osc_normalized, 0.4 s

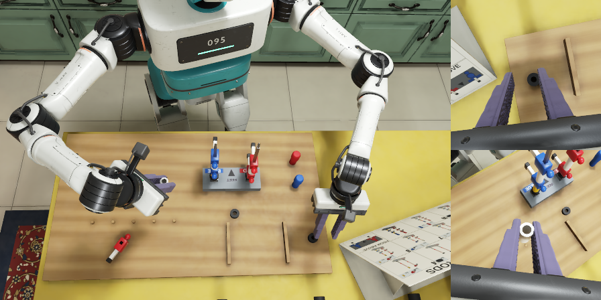R 441 -222 260, -26 42 -87, 85 52 0, 17. L 656 159 105, 32 -12 -94, -35 -94 1, 38. Base. Camera 766 -221 1103, -39 18 -90, 32 95 5

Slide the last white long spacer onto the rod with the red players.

[-0.036, 0.544, 0.208, 0.012, 0.012, 0.215, 1.00, 0.001, -0.001, 0.003, 0.000, 0.000, 0.000, 0.40, 0.000, 0.000, 0.000]
